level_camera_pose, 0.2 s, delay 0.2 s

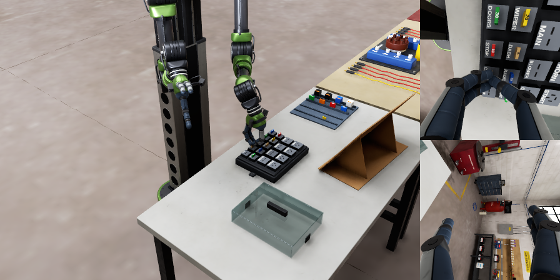R -101 708 1164, 22 17 -96, 4 -99 -17, 126, tips 0 -75 146, 12 74 147, -12 74 147. L 141 1060 1449, -8 99 7, 74 11 -66, 0, tips 0 6 144, 12 -4 144, -12 -4 143. Base. Camera 1966, -2 58 81, 100 4 0
R475677541522517404504401483126t500500500i500500500m500500500 L535765612492599507574511434000t500500500i500500500m500500500 B500500500

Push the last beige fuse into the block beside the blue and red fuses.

L535767613493600507574510434000t500499499i500502499m500502499
